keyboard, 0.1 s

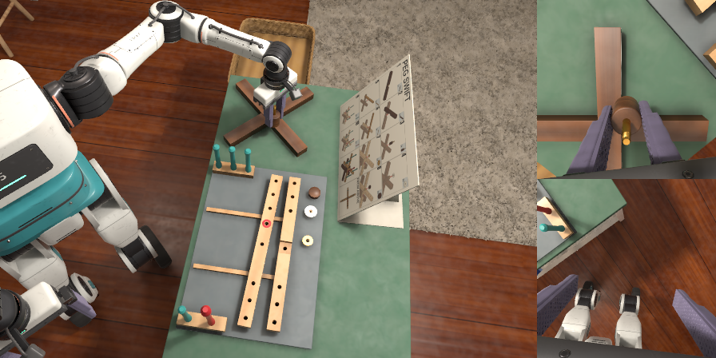R -371 845 124, 0 100 0, -78 0 -63, 128. L 42 1083 792, 1 100 0, -71 0 -71, 35. Base. Camera 1172, 2 88 47, 100 -2 0

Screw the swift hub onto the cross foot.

L> a3 f2 w17 q4 x5
